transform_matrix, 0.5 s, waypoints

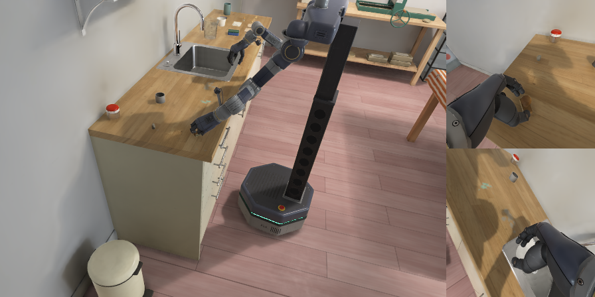R 460 -109 1036, 6 -7 -100, 76 65 0, 32, tips 15 23 125, 24 70 125, 6 70 125, -10 40 66, -22 39 59. L 383 518 961, 39 -39 -83, -60 -79 8, 41, tips 15 -20 124, 23 -74 125, 6 -77 126, -10 -40 66, -21 -39 59. Camera -134 1570 1805, 27 -72 -64, -91 -40 7
right matrix: -0.643 0.764 0.063 0.460 0.761 0.646 -0.068 -0.109 -0.092 0.004 -0.996 1.036; gripper: 0.032; thumb: 0.015 0.023 0.125; index: 0.024 0.070 0.125; middle: 0.006 0.070 0.125; ring: -0.010 0.040 0.066; little: -0.022 0.039 0.059
left matrix: 0.695 -0.602 0.392 0.383 -0.470 -0.794 -0.386 0.518 0.544 0.085 -0.835 0.961; gripper: 0.041; thumb: 0.015 -0.020 0.124; index: 0.023 -0.074 0.125; middle: 0.006 -0.077 0.126; ring: -0.010 -0.040 0.066; little: -0.021 -0.039 0.059

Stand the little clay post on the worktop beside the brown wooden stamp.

right matrix: -0.643 0.764 0.063 0.459 0.761 0.646 -0.067 -0.109 -0.092 0.005 -0.996 1.036; thumb: 0.015 0.024 0.125; middle: 0.006 0.069 0.125; ring: -0.009 0.040 0.066; little: -0.021 0.039 0.059
left matrix: 0.716 -0.650 0.255 0.449 -0.590 -0.759 -0.275 0.547 0.373 0.046 -0.927 0.992; gripper: 0.035; thumb: 0.015 -0.023 0.124; index: 0.024 -0.074 0.125; middle: 0.006 -0.073 0.125
